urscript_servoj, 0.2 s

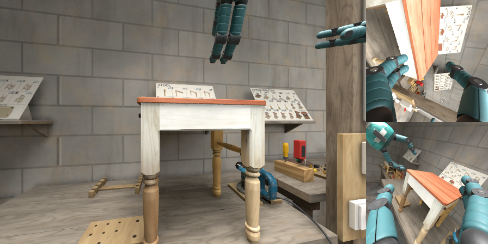R joints 50 35 47 107 97 -95 45, 459 -322 1265, 54 84 5, 76 -51 40, 126, tips 0 -75 146, 12 74 147, -12 74 146. L joints 129 28 -70 101 55 -102 -88, 494 -91 1270, 91 0 -42, 42 -5 90, 74, tips 0 46 146, 12 -45 146, -12 -45 147. Torso joints 470. Base. Head -2 0. Camera 198 -3 1093, 100 -4 0, -4 -100 0
servoj([0.8735, 0.6168, 0.8270, 1.8700, 1.6995, -1.6662, 0.7908]) # right
rq_move(0) # right
set_thumb([0.000, -0.075, 0.146]) # right
set_index([0.012, 0.074, 0.147]) # right
set_middle([-0.012, 0.074, 0.146]) # right
servoj([2.2438, 0.4970, -1.2161, 1.7603, 0.9535, -1.7737, -1.5401]) # left
rq_move(106) # left
set_thumb([0.000, 0.046, 0.146]) # left
set_index([0.012, -0.045, 0.146]) # left
set_middle([-0.012, -0.045, 0.147]) # left
set_torso([0.470])
set_base([0.000, 0.000, 0.0000])
set_head([-0.0352, 0.0005])

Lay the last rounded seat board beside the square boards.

set_thumb([0.000, -0.074, 0.146]) # right
set_index([0.012, 0.074, 0.146]) # right
servoj([2.2462, 0.5345, -1.1783, 1.8342, 0.9762, -1.7612, -1.5570]) # left
rq_move(105) # left
set_thumb([0.000, 0.047, 0.146]) # left
set_base([0.000, 0.000, -0.0001])
